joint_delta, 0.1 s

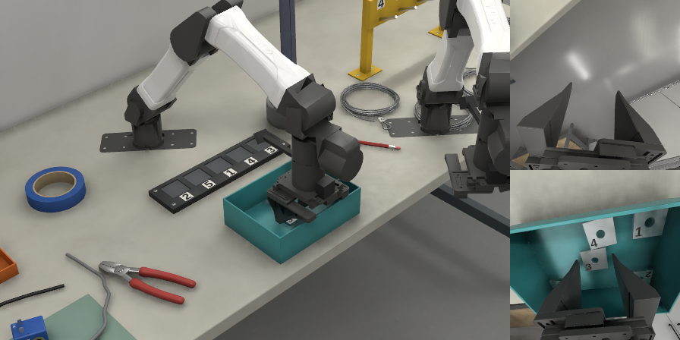R joints 44 40 74 67 89 2, 336 -25 19, -2 0 -100, -67 74 1, 56. L joints 1 29 74 82 90 -2, 398 293 103, -7 0 -100, 6 100 0, 75. Camera 1532 -108 1003, -80 1 -60, 4 100 -3

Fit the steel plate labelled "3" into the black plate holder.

R500500501499500500474
